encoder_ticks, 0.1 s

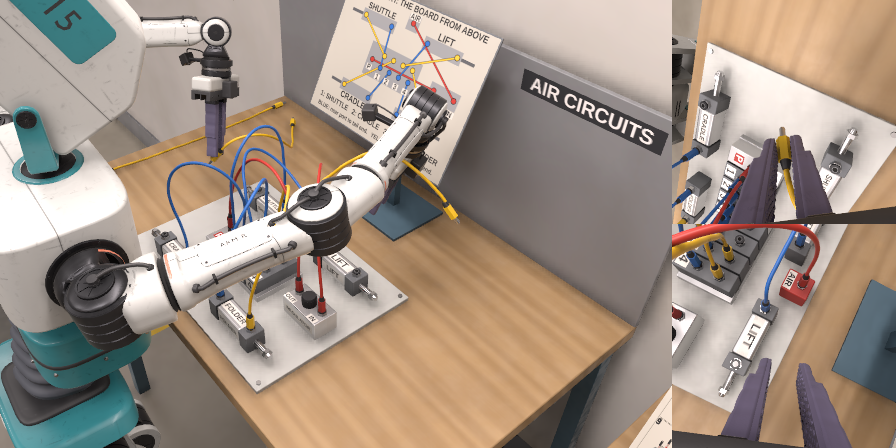R joints 100 16 -92 38 115 -94 -87, 612 -124 187, -8 34 -94, 93 36 5, 27. L joints 107 50 -106 81 122 -95 -27, 459 268 157, -27 -26 -93, 79 49 -37, 14. Torso joints 384. Base. Camera -70 -924 1000, 45 62 -64, 81 -59 0
3180,2227,1004,2482,3356,979,1059,27,3266,2613,845,2966,3439,961,1740,14,384,0,0,2048

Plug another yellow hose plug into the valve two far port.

3158,2299,1028,2493,3356,954,1008,27,3245,2594,886,2959,3442,1005,1679,0,384,0,0,2048
